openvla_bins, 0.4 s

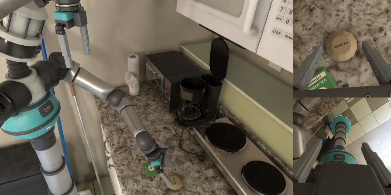R -203 -121 655, 0 82 58, -34 54 -77, 80. L 111 344 977, 53 74 41, -17 57 -80, 80. Camera 907, 0 -82 -58

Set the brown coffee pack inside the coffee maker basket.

128 128 128 128 128 128 255 145 147 141 128 126 127 255
